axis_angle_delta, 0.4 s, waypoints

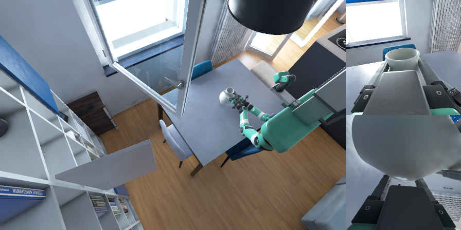R 546 -167 856, 98 19 -6, 6 1 100, 59. L 543 -107 946, 99 -15 -4, -15 -99 -2, 70. Base. Camera 50 914 2310, 36 -28 -89, -55 -84 4

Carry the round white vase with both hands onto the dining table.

right position: 0.0 0.1 -3.1; rotation: -0.91 -0.14 0.38 0.2
left position: 0.1 -0.1 -3.0; rotation: -0.99 0.09 -0.09 0.4; gripper: 6.1
